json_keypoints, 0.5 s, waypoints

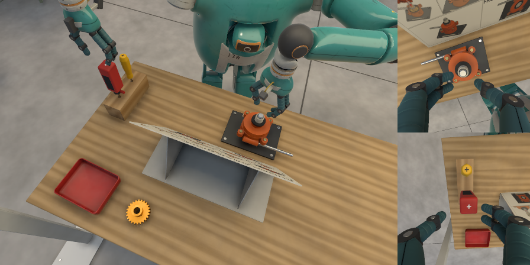R 284 -489 263, 1 1 -100, 41 91 1, 64, tips 0 -41 146, 12 40 147, -12 40 147. L 418 11 177, 0 0 -100, -71 -71 0, 37, tips 0 28 145, 12 -27 146, -12 -27 146. Base. Camera 821 -228 727, -50 5 -87, 4 100 3
{"right": {"points": [282.4, -490.2, 382.8, 266.4, -527.5, 262.3, 300.9, -450.7, 263.3], "thumb": [0.0, -41.4, 145.6], "index": [11.5, 39.9, 146.5], "middle": [-11.5, 39.9, 146.5]}, "left": {"points": [417.9, 10.5, 296.8, 397.6, -9.2, 176.7, 438.1, 31.3, 176.8], "thumb": [0.0, 27.8, 144.9], "index": [11.5, -26.5, 146.2], "middle": [-11.5, -26.5, 146.2]}, "base": [0.0, 0.0, 0.000]}

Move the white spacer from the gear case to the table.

{"right": {"points": [282.5, -490.0, 383.1, 266.3, -527.4, 262.6, 300.9, -450.5, 263.6], "thumb": [0.0, -41.3, 145.6], "index": [11.5, 40.7, 146.5], "middle": [-11.5, 40.7, 146.5]}, "left": {"points": [417.8, 10.3, 265.6, 396.7, -10.1, 145.5, 438.7, 31.9, 145.7], "thumb": [0.0, 28.8, 145.1], "index": [11.5, -29.0, 147.0], "middle": [-11.5, -29.0, 147.0]}, "base": [-0.1, -0.1, 0.000]}
